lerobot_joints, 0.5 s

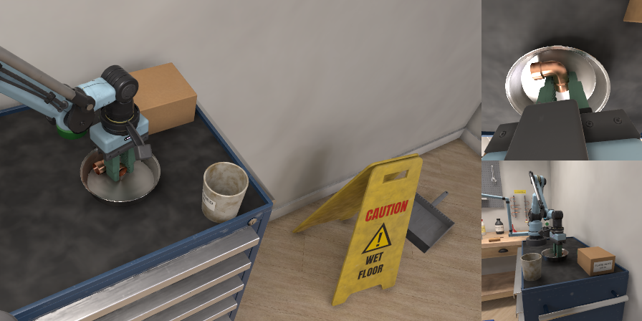R joints -13 24 141 0 90 -90, 347 81 989, 0 0 -100, 97 23 0, 24. Camera 75 -550 1784, 46 51 -73, 83 -53 16
{"j1.pos": -13.2, "j2.pos": 23.7, "j3.pos": 141.5, "j4.pos": -0.1, "j5.pos": 90.1, "j6.pos": -90.2, "grip.pos": 25}

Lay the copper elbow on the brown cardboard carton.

{"j1.pos": -13.5, "j2.pos": 19.0, "j3.pos": 134.1, "j4.pos": -0.1, "j5.pos": 90.1, "j6.pos": -89.9, "grip.pos": 0}
